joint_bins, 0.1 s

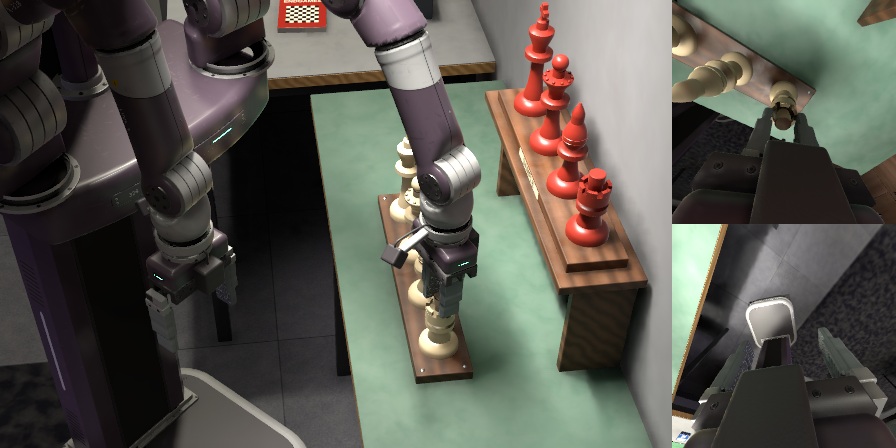R joints -8 11 30 126 0 13 8, 315 -152 202, 0 0 -100, 0 -100 0, 94. L joints -7 45 26 80 0 30 73, 496 137 120, 0 0 -100, 91 -41 0, 34. Torso joints 807. Base. Camera 1049 -726 1163, -49 57 -66, 77 64 -2

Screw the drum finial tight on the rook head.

128 128 128 128 128 128 128 255 128 128 129 128 127 127 169 91 128 128 128 128
